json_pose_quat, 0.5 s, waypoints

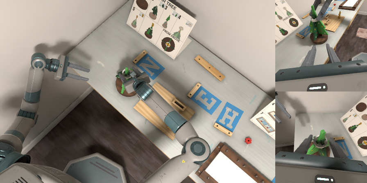R 721 46 193, 42 65 -63, 84 -54 0, 70. L 609 244 172, 34 -74 -57, -91 -42 0, 42. Base. Camera 277 -263 1392, 29 16 -94, 47 -88 -1
{"right": {"position": [0.721, 0.046, 0.193], "rotation": [0.204, -0.792, -0.433, -0.378], "gripper": 0.070}, "left": {"position": [0.609, 0.244, 0.172], "rotation": [0.248, 0.746, -0.479, 0.389], "gripper": 0.042}, "base": [0.000, 0.000, 0.000]}

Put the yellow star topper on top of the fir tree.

{"right": {"position": [0.710, 0.031, 0.206], "gripper": 0.080}, "left": {"rotation": [0.248, 0.746, -0.480, 0.389]}}
